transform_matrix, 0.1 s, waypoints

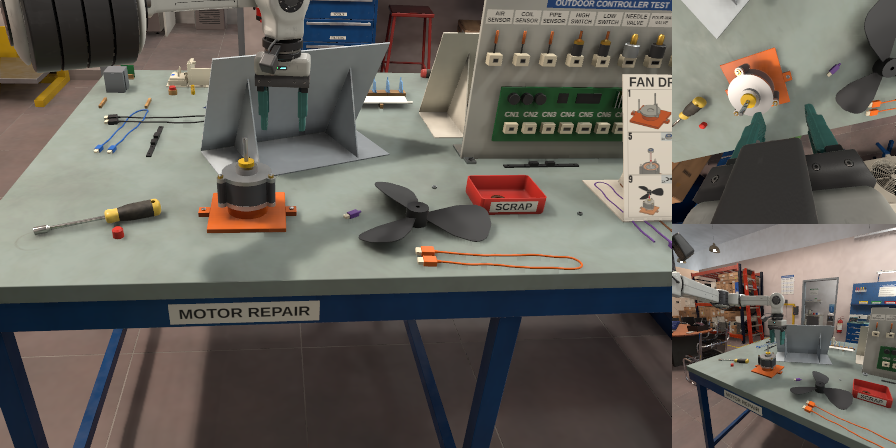R 817 -99 1078, 0 0 -100, 12 -99 0, 58. Base. Camera -211 -298 1479, 86 8 -51, 11 -99 4
matrix: 0.993 0.116 -0.003 0.817 0.116 -0.993 -0.003 -0.099 -0.003 0.003 -1.000 1.078; gripper: 0.058
base: 0.000 0.000 0.000

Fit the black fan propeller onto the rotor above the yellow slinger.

matrix: 0.997 0.076 -0.003 0.819 0.076 -0.997 -0.004 -0.131 -0.003 0.004 -1.000 1.071
